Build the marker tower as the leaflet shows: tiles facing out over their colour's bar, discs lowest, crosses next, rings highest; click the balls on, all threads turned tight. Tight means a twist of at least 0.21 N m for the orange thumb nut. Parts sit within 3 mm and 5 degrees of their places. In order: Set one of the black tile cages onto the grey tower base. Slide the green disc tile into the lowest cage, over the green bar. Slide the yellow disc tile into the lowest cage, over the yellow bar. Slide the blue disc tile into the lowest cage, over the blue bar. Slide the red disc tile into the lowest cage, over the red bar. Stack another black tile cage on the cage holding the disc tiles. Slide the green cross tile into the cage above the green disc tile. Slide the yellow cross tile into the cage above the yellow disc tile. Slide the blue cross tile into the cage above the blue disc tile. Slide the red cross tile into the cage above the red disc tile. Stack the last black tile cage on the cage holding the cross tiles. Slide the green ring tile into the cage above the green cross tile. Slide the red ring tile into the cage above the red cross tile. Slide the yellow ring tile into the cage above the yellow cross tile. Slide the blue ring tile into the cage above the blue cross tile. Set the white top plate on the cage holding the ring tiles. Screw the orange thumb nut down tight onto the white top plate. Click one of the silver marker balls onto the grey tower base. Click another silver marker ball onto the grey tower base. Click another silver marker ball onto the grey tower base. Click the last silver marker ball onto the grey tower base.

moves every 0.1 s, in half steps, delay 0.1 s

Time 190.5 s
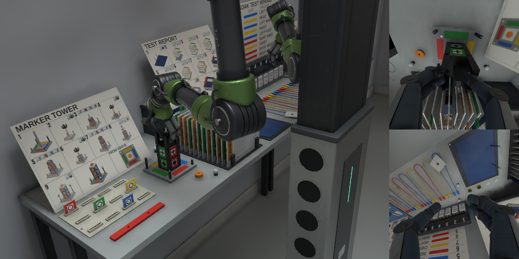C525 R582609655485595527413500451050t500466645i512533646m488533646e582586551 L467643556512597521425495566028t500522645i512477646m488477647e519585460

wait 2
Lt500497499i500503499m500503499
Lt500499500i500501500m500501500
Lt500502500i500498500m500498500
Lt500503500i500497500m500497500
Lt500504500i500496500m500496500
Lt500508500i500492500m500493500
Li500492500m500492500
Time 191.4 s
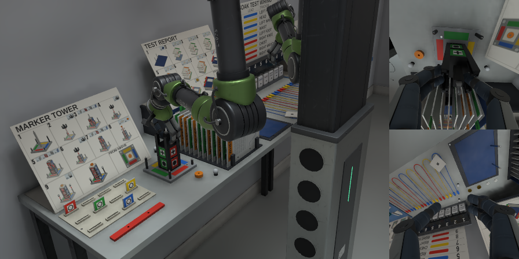C525 R582609655485595527413500451050t500466645i512533646m488533646e582586551 L466643556512597521425495566036t500526645i512474647m488473647e519585460

Lm500495500
Li500498500m500498500
hold
L503490499t500501501i500501500
L501478498
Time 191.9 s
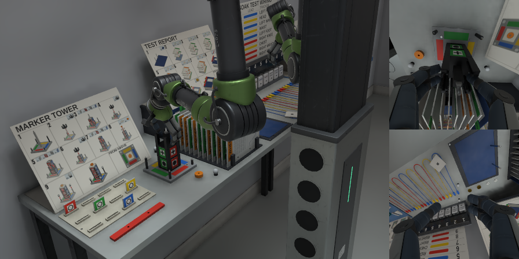C525 R582609655485595527413500451050t500466645i512533646m488533646e582586551 L466643556512597521425495566048t500532645i512467647m488467647e519585460

L500464496500496500500t500499500m500501500
L499456495498490499500t500495499i500503499m500504499
L488456481498476499500t500498500i500501500m500501500
L470466464498456496500t500496499i500504499m500504499
L447482440499438495500t500499500i500500501m500501500
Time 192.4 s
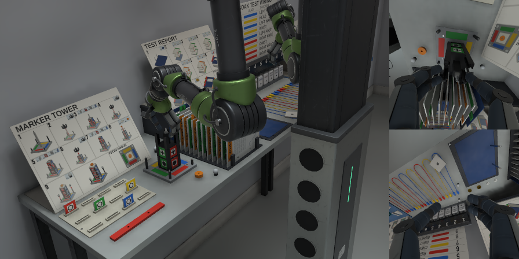C525 R582609655485595527413500451050t500466645i512533646m488533646e582586551 L464634554510597522417496555044t500530645i512469646m488470646e519585459

L427498419499424495500t500496500i500503500m500503500
L413512402499418495500t500501501i500501501m500500501
L404522394499416495500i500501500
L402530393499416495500
L402536393499416497500
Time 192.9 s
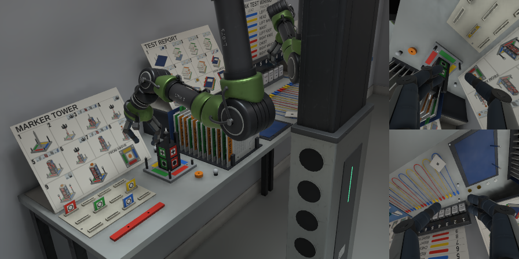C525 R582609655485595527413500451050t500466645i512533646m488533646e582586551 L445637534501597525400501498042t500529646i512471647m488471647e524584460

L401542395499418497500
L403546396500418496500
L404550399502418497500
L409556402502418497500
L419556412501422498500
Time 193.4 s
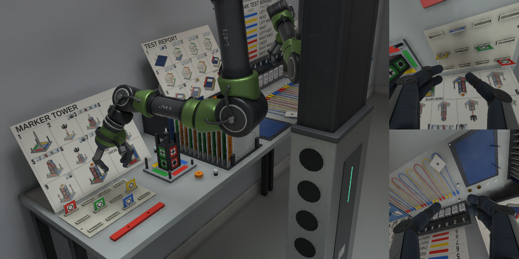C525 R582609655485595527413500451050t500466645i512533646m488533646e582586551 L423647512489597524420506440042t500530646i512471647m488471647e520586469

L433554427501430498500
L454546448500444500500
L474536469500458500500
L490524485500474500500
hold
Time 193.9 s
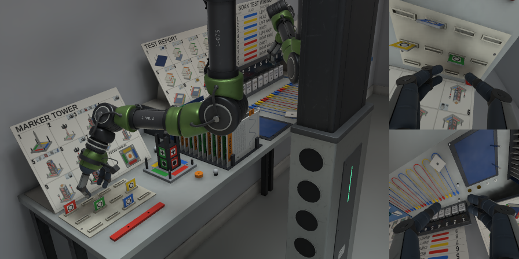C525 R582609655485595527413500451050t500466645i512533646m488533646e582586551 L413657501481596519451507413042t500530646i512471647m488471647e511587474

hold
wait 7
L503500499
hold
L502500501
hold
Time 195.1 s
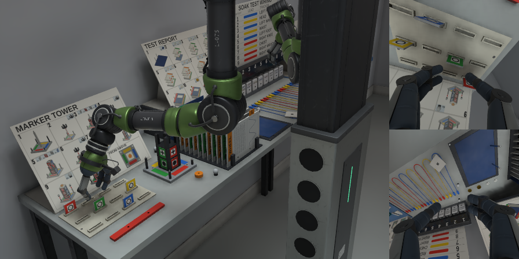C525 R582609655485595527413500451050t500466645i512533646m488533646e582586551 L413658501481597518452507412042t500530646i512471647m488471647e511587474

hold
hold
L503506499502500501500
L503514499503500502500
L503528499
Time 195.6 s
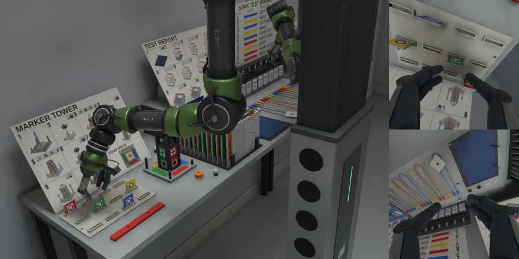C525 R582609655485595527413500451050t500466645i512533646m488533646e582586551 L413659501481596519452508413042t500530646i512471647m488471647e511587474

L501536498
L501534498
L501524498
hold
Lt500495500i500504500m500505500
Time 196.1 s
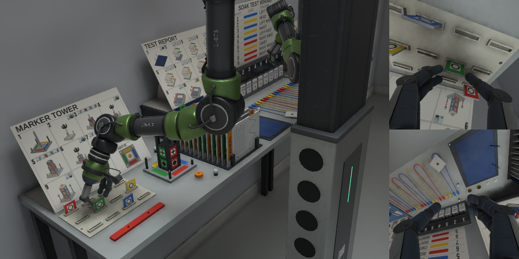C525 R582609655485595527413500451050t500466645i512533646m488533646e582586551 L413665501481596520452508413042t500530646i512471647m488471647e510587475

Lt500494500i500505500m500506500
Lm500506500
Lt500499500i500501500m500501500
Lt500496499i500504499m500502499
Lt500493497i500506498m500504498
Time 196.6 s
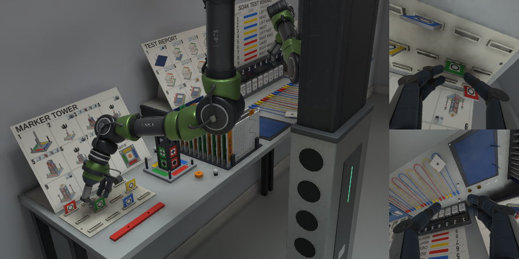C525 R582609655485595527413500451050t500466645i512533646m488533646e582586551 L413665501480596520452508413035t500526646i512473647m488476647e510587475

L501498498t500491497i500508498m500505498
L501486498
L501472498i500510497m500504499
L503456499500504500500i500511498
L505446503500510500500m500502500
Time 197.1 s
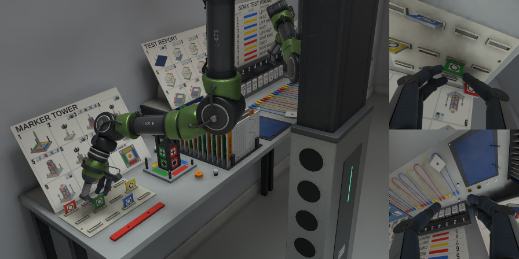C525 R582609655485595527413500451050t500466645i512533646m488533646e582586551 L413661501480596520452508413029t500524645i512472647m488482645e511587474

L519440515500526500500
L532440532500542500500
L552438555500556500500
L568436574500566500500
L581434588500570500500
